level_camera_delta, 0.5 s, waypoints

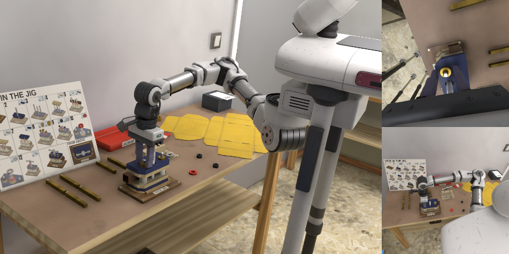R -96 613 1216, -1 100 0, -76 0 65, 34. Base. Camera 1547, 3 37 93, 100 -9 0

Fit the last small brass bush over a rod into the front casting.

R500490501499500500479 B500500500
